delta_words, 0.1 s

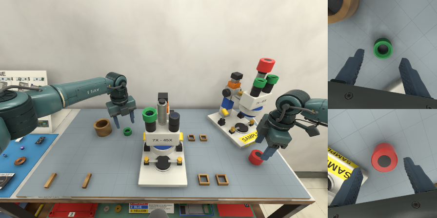R 362 442 338, 0 100 1, -24 1 -97, 67. L -176 453 487, 0 100 1, 86 0 51, 58. Base. Head -2 38. Camera 1335, 0 61 79, 100 0 0

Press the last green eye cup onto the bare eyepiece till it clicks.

R right 0 L right 2 down 20 tipaway 0 B500500500
